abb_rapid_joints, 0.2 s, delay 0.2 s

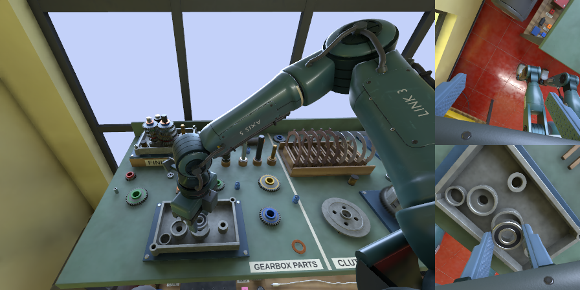R joints 111 23 -122 118 -82 61 -135, 360 -72 69, 1 0 -100, 68 -74 1, 40. L joints 146 82 -118 120 111 -110 40, 320 368 270, -1 0 -100, 0 -100 0, 110. Torso joints 369. Base. Head -20 38. Camera 111 -30 490, 74 -27 -61, -34 -94 0
T_ROB_R: MoveAbsJ [111.4,22.8,-122.2,117.8,-82.5,60.7,-134.9], vmax, fine, tool0;
T_ROB_R: g_MoveTo 39.9;
T_ROB_L: MoveAbsJ [145.6,81.5,-118.1,119.6,110.9,-109.8,39.9], vmax, fine, tool0;
T_ROB_L: g_MoveTo 110.0;
Set_torso [369.2];
Set_base [0.0,0.0,0.0];
Set_head [-20.1,37.7];

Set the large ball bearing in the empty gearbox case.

T_ROB_R: MoveAbsJ [111.0,22.6,-122.4,117.6,-82.8,60.6,-134.9], vmax, fine, tool0;
T_ROB_R: g_MoveTo 30.0;
Set_base [-0.1,0.1,0.0];
